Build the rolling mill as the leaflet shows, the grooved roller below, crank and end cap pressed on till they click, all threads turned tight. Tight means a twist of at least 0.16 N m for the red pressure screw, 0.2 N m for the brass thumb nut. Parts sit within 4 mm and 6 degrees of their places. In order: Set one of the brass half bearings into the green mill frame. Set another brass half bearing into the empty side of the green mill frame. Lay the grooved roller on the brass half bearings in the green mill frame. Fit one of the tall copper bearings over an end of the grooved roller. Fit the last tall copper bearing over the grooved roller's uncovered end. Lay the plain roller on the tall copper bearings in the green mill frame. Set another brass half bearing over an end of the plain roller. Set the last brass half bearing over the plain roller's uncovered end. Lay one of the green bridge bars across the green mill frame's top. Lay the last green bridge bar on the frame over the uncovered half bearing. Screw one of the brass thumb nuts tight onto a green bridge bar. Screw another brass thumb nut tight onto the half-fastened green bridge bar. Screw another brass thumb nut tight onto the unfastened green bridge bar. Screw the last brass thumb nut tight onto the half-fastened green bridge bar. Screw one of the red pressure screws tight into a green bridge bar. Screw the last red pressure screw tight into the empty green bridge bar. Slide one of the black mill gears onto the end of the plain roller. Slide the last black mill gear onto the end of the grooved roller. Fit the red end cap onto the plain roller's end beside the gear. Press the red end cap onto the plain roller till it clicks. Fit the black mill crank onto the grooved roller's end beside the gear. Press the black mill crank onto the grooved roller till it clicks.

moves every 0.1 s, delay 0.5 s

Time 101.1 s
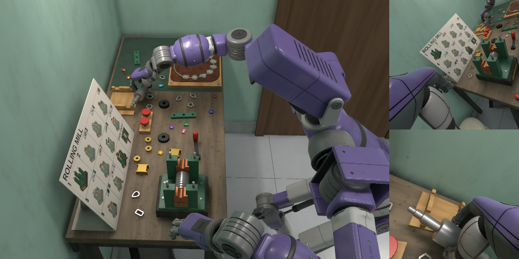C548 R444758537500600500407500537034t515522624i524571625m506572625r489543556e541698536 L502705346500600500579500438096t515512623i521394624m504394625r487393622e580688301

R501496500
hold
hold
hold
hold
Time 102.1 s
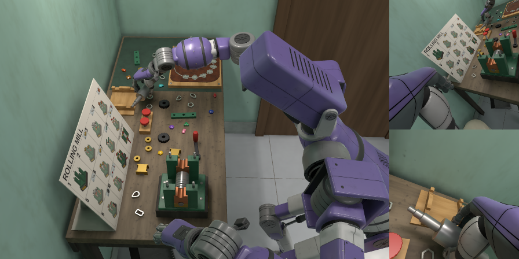C548 R446758536500600500409500542034t515522624i524571625m506572625r489543556e543698529 L493705342500600500575500434096t515512623i521394624m504394625r487393622e568688292

R520469446500459500500
R519469446500456500500e508493504
R518471449499455500500e500492500
R518473451499455500500
R517475453499455500500
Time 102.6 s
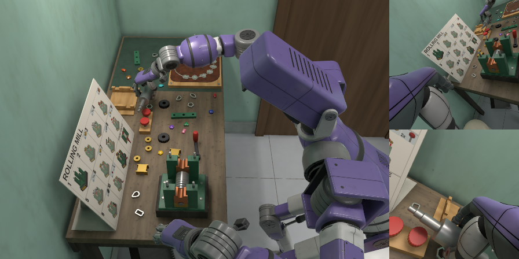C548 R451751523500600501401500516034t515522624i524571625m506572625r489543556e548696532 L493705342500600500575500434096t515512623i521394624m504394625r487393622e568688292

R517475453499454500500
R516477456500455499500
R516477456500455499500e470495479
R516477456499456499500e470494476
R516478456499456500500e468493472
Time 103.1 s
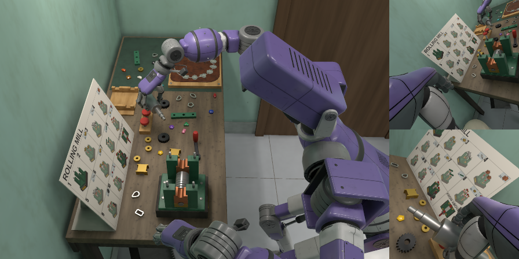C548 R460738497499600500419499441034t515522624i524571625m506572625r489543556e550693533 L493705342500600500575500434096t515512623i521394624m504394625r487393622e568688292

R516479455500455500500e467491467
R517479454500455500500e467491463
R517479452500454499500e467489456
R518479452500455499500e468488452
R518480450501456500500e471487448
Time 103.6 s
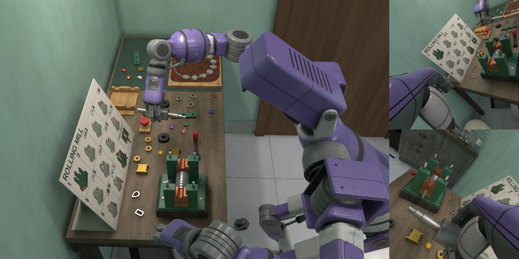C548 R467728477499600500478500402034t515522624i524571625m506572625r489543556e538692525 L493705342500600500575500434096t515512623i521394624m504394625r487393622e568688292

R520482448501456500500e475488446 Le499501500
R521482442500455500500e480480440
R522487442500458500500e486474438
R520495447500465500500e491481444
R517506456500472500500e495491455 Le500499500
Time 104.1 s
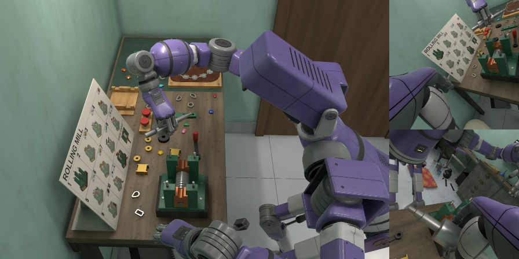C548 R477718450500600499562499422034t515522624i524571625m506572625r489543556e521687505 L493706342500600500575500434096t515512623i521394624m504394625r487393622e568688292

R510521474500482500500e497505474
R504529488500490501500e498512490
R501534498500496500500e498516500
R501532500500499500500e498515502
R501520500e499512503
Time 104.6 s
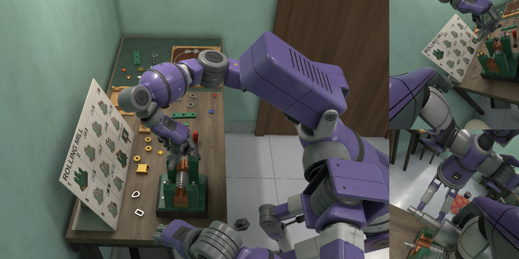C548 R487714422500600499599500483034t515522624i524571625m506572625r489543556e512678475 L493705342500600500575500434096t515512623i521394624m504394625r487393622e568688292

R500505500e500504502
Re500497500
hold
hold
R500497500
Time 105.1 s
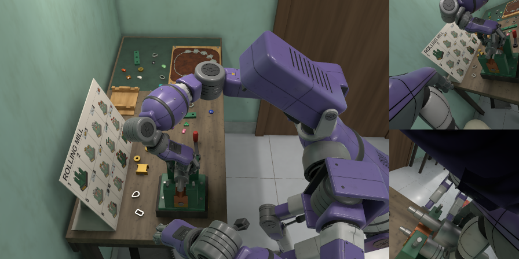C548 R489730417500600500600500497034t515522624i524571625m506572625r489543556e510684469 L493705342500600500575500434096t515512623i521394624m504394625r487393622e568688292

R500499501
R500501501501500500500
R500502501
R500502500
R500502501
R501503501
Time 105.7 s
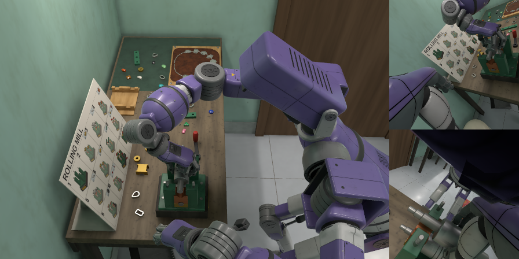C548 R489731417500600499600500497034t515522624i524571625m506572625r489543556e510685469 L493705342500600500575500434096t515512623i521394624m504394625r487393622e568688292

R501503500
R501503500
R500503500t505533488i497483495
R500503500
R500502500
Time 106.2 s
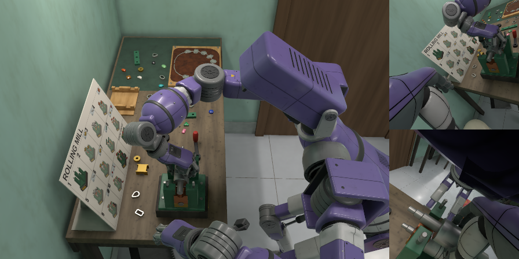C548 R488733417500600500600500497034t515522624i524571625m506572625r489543556e510687469 L493705342500600500575500434096t515512623i521394624m504394625r487393622e568688292

R501502500
R501503500
R501504500
R500502500t503533488i499482495
R500497500
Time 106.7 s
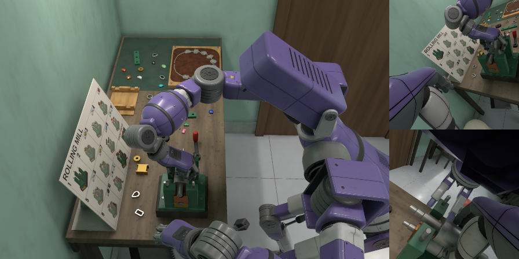C548 R488737417500600500600500497034t516522624i523572625m506571625r489543556e510688469 L493705342500600500575500434096t515512623i521394624m504394625r487393622e568688292

hold
hold
hold
hold
Rt502532489
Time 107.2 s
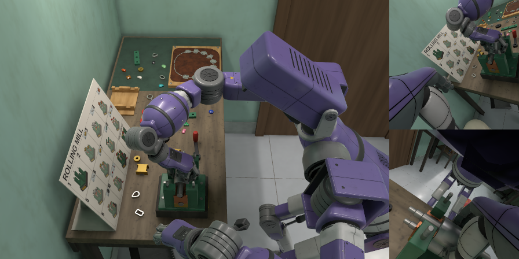C548 R489739417500600500600500497033t516523624i523571625m506571625r489543556e510690469 L493705342500600500575500434096t515512623i521394624m504394625r487393622e568688292

R501500500t501520495i499489498m500490497
Rt500503500i500498500m500498500
Rt500499500i500501500m500501500
Rt500499500i500502500m500502500
Rt500499500i500502500m500502500
Rt500499500i500502500m500502500
Rt500493499i500507499m500507499r500499503
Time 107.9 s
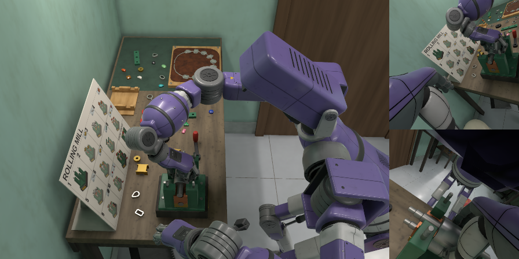C548 R489739417500600500600500497034t516522624i523572626m506571625r489543556e510690469 L493705342500600500575500434096t515512623i521394624m504394625r487393622e568688292

Rt500492499r500499505
Rt500495500i500504500m500504500r501499505
Rr501499506
R500495500t500501500i500499500r500499505
R500483500m500499500r500499504
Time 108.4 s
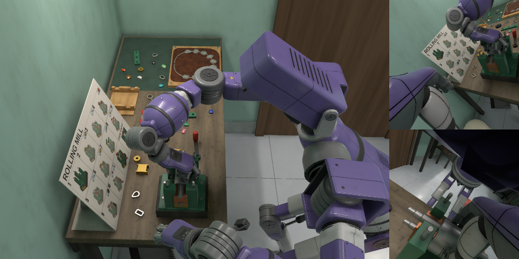C548 R489739417500600500600500497040t516519625i523575626m506575626r489543556e510690469 L493705342500600500575500434096t515512623i521394624m504394625r487393622e568688292

R499471501500501500500t500505500i500496500m500496500
R499463503500506500500t500507500i500497500m500497500
R499461509500511500500t499501500i500499500m500499500e503480513
R497466519500516500500t500503500i500498500m500498500e504481523
R494476530500520500500t501514498i500492499m500492498r500500498e506488535
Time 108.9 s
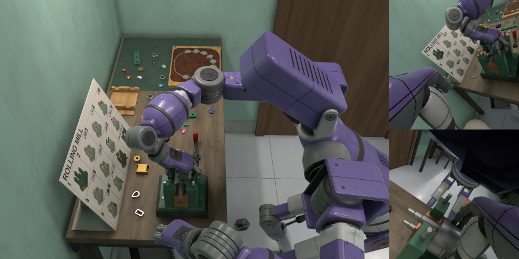C548 R489738417500600500600500497053t515513624i523580625m506580625r490541564e510689469 L493705342500600500575500434096t515512623i521394624m504394625r487393622e568688292

R492490541499526500500t500501500i500499500m500499500r500500501e509497548
R491503549500532500500t499496500r500500501e515503558
R490515552500537500500t499492501e521510562
R491526550500540499500e526513560
R491534546499541499500
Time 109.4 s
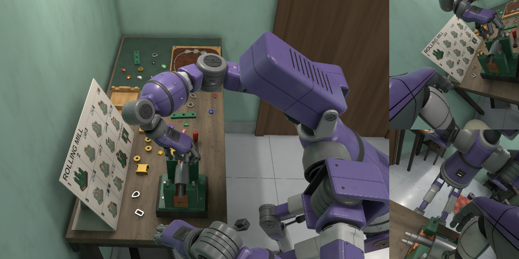C548 R488721421500600500598500482045t515517624i523577625m506577625r490540566e511681474 L493705342500600500575500434096t515512623i521394624m504394625r487393622e568688292

R492540540499540500500
R494547535500540500500
R495552530500539500500e532518536
R496555522500536501500
R497553515500530501500
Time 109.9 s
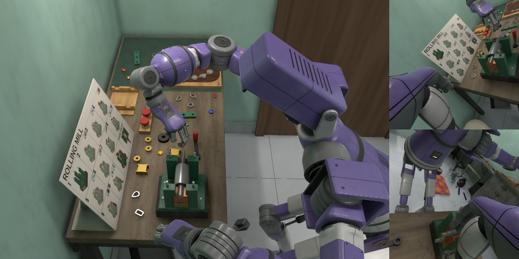C548 R483725448500600500566500425043t515518624i523576625m506576625r490540566e520683503 L493705342500600500575500434096t515512623i521394624m504394625r487393622e568688292

R498547508500523500500
R499533503500514500500
R500516501500506501500
R500504500
hold
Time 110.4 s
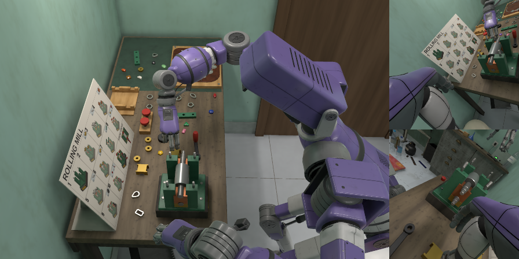C548 R480751463500600500504500400044t515517624i523576625m506576625r490540566e537693524 L493705342500600500575500434096t515512623i521394624m504394625r487393622e568688292

hold
hold
R500502499
R499505499
R499506500
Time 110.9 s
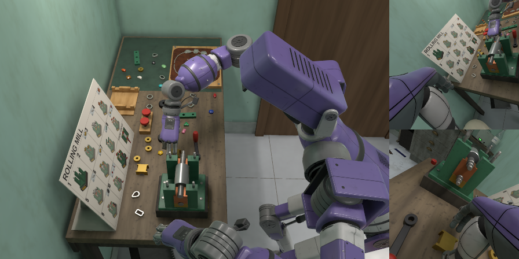C548 R480763465500600500486500401044t515517624i523576625m506576625r490540566e541699527 L493705342500600500575500434096t515512623i521394624m504394625r487393622e568688292

R500506500
R500506500e500499500
R500506500
R500506500
R500506500
hold
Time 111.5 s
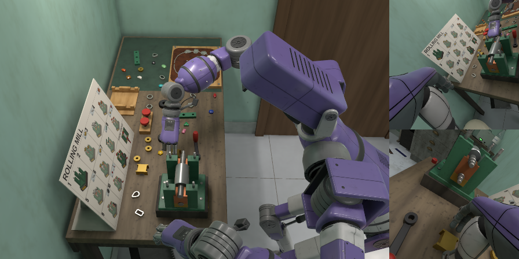C548 R480765464500600500486500401044t515517624i523576625m506576625r490540566e541700527 L493705342500600500575500434096t515512623i521394624m504394625r487393622e568688292

hold
Rt500501500
Rt500507500i500495500m500494500
Rt500512500i500489500m500488500
Rt500502500i500497500m500498500
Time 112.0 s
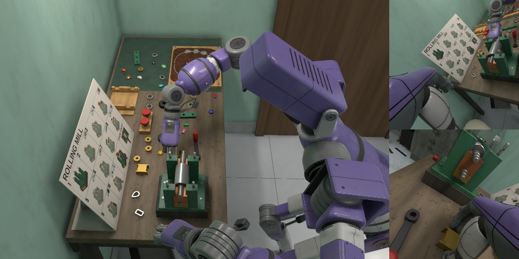C548 R480768464500600500486500401044t515517624i523576625m506576625r490540566e540700526 L493705342500600500575500434096t515512623i521394624m504394625r487393622e568688292

Rt501506499i500499500m500499499r500500499
Rt502516495i499496498m500495497r500500497
Rt502525492i499490497m500490496
Rt502521493i499489497r500500497
Rt501521493i499487497m499488496r500500497
hold
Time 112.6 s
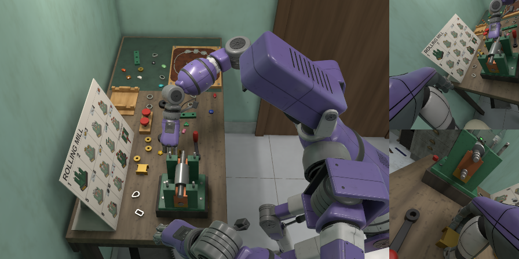C548 R480768464500600500486500401032t515523625i523570625m506570625r490540566e540700526 L493705342500600500575500434096t515512623i521394624m504394625r487393622e568688292

Rr500500497
Rt502522493
R500491500r500501497
R500477499
R501460494500499500500
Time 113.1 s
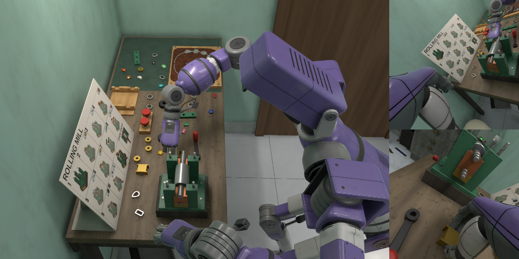C548 R480768464500600500486500401028t515527623i523570625m506570624r490540561e540700526 L493705342500600500575500434096t515512623i521394624m504394625r487393622e568688292

R504448488r500501498e498478500
R506441480500498500500e498474499
R507438474500497500500e493473494
R509441467500496499500e490474490
R511443462500496500500
R511451460500497500500
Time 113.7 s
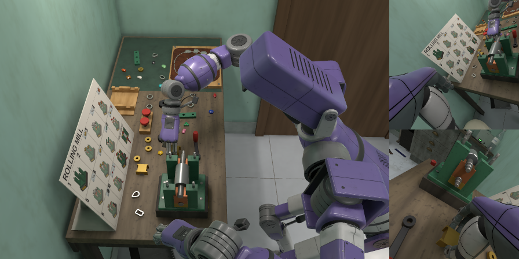C548 R480759464500600500487500401028t515527624i523569625m506569624r490541558e541697527 L493705342500600500575500434096t515512623i521394624m504394625r487393622e568688292

R512461459500498499500
R511475462500498500500e486484482
R508493470e489492486
R506509479499499500500e492500491
R503521487e495506496
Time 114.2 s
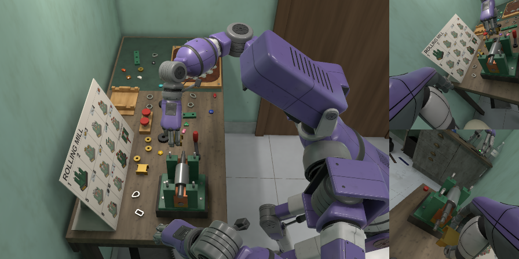C548 R484729449499600500492500400028t515527624i523569625m506569624r490542556e537684523 L493705342500600500575500434096t515512623i521394624m504394625r487393622e568687292

R501520495
R501511498500499500500
hold
hold
Rt501522493r500501500
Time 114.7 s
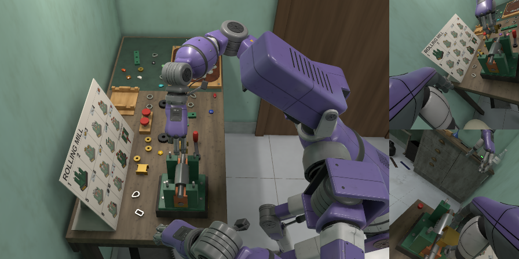C548 R489719432500600500495500400028t515527624i523569625m506569624r490542556e530678515 L493705342500600500575500434096t515512623i521394624m504394625r487393622e568688292

R500500500
R499502501499498499500
R500504501499497499500
R500506500500498499500
R500506500
R500506500
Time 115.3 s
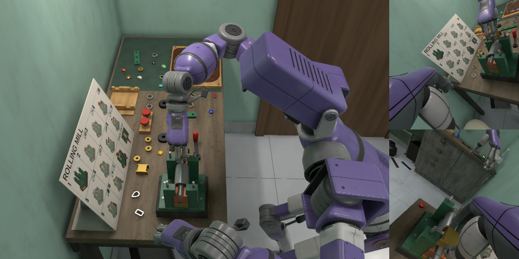C548 R489725430500600500496500400028t515527624i523569625m506569624r490542556e529680515 L493705342500600500575500434096t515512623i521394624m504394625r487393622e568688292

R500505501
R500506500
R500506500
R500505500
hold
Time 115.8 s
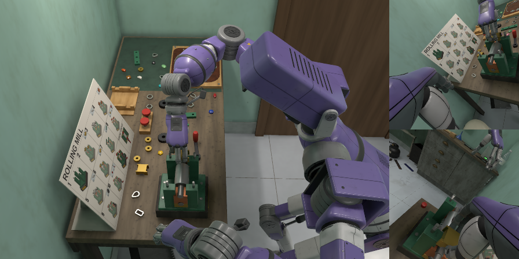C548 R489727431501600500499500400028t515527624i523569625m506569624r490543556e529681515 L493705342500600500575500434096t515512623i521394624m504394625r487393622e568688292

R500501500
hold
hold
Rt501511498i500494499m500494499
Rt500500499i500499500m500499500
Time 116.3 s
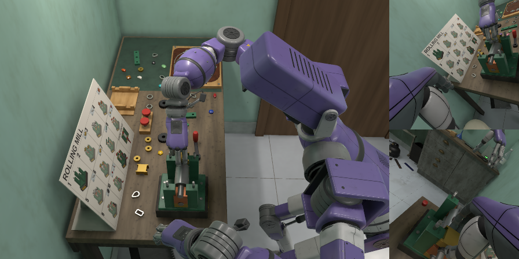C548 R489730431501600500498500400028t514527624i523569625m506569624r490543556e529683515 L493705342500600500575500434096t515512623i521394624m504394625r487393622e568688292

Rt500499500i500501500m500501500
Rt500499500i500502500m500502500
Rt500499500i500503500m500503500
Rt500499500i500504500m500503500
Rt500494500i500507500m500507500r500498504
Ri500508501m501507501r500499505
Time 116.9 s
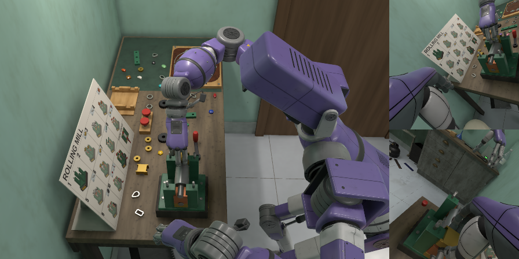C548 R489730431501600499498499400030t515525624i523570625m506570625r490543556e529683515 L493705342500600500575500434096t515512623i521394624m504394625r487393622e568688292

Ri500507501m501507501r500499505
Rm501505501r500499505
R500494500i500503500r500499505
R500481500r500499504
R496469501i500498500m500499500e500484496
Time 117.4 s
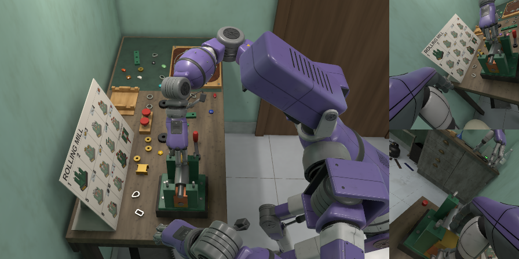C548 R489730431501600500498500400036t515522624i523574625m506573624r490543557e529683515 L493705342500600500575500434096t515512623i521394624m504394625r487393622e568688292

R490465504i500496500m500496500
R481471508i500496500
R472483511500501500500
R463499515
R457515518500501500500i500499500e489508487
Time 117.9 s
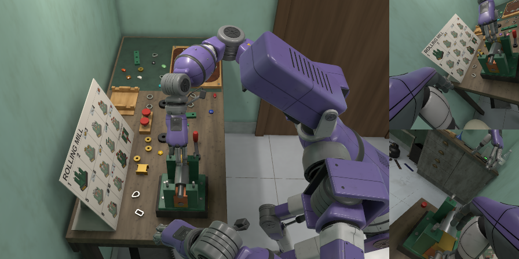C548 R489725431501600500499500400048t515518624i524581625m507581625r490540566e529682515 L493705342500600500575500434096t515512623i521394624m504394625r487393622e568688292

R454530519
R456541518500502501500
R461552517501502501500
R467557514501502501500e489526483
R475560510
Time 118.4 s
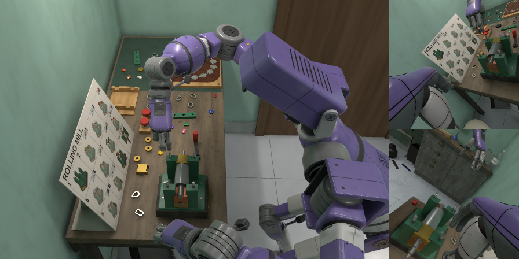C548 R478715435501600499498499400044t515517624i524577625m507577625r490540566e526678511 L493705342500600500575500434096t515512623i521394624m504394625r487393622e568688292

R482559507500501502500
R489554504
R494545503501501501500
R498529501
R500514500
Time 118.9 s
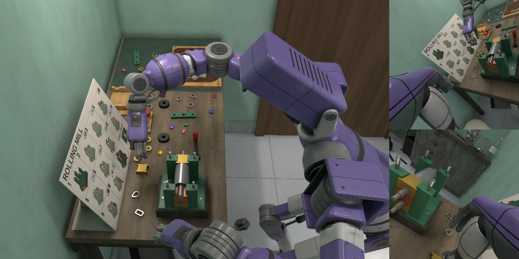C548 R455740445501600500495500400044t515517624i523576626m507577625r490540566e519690502 L493705342500600500575500434096t515512623i521394624m504394625r487393622e568688292

hold
R500500499
hold
R500501500
R500503500500501500500
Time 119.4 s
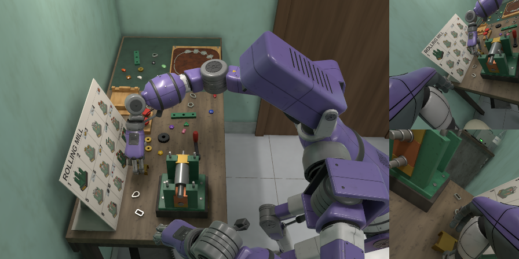C548 R451763447500600500494500400044t515518624i523576626m507577625r490540566e517703496 L493705342500600500575500434096t515512623i521394624m504394625r487393622e568688292

R499505500
R499506500
R500506500
R500506501
R500506501
R500506500e500500499
R500505500e500499499
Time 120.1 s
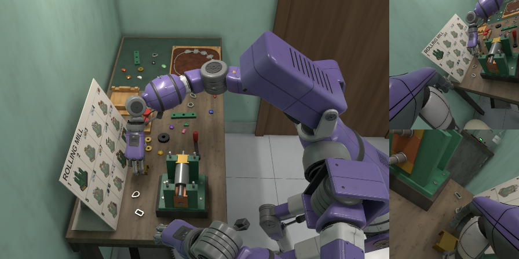C548 R451764447500600500493500400044t515518624i523576626m507577625r490540566e517704496 L493705342500600500575500434096t515512623i521394624m504394625r487393622e568688292

hold
R500501500
Ri500499500m500499500
Rt500506501i500493500m500493500
Rt500511501i500488500m500488500
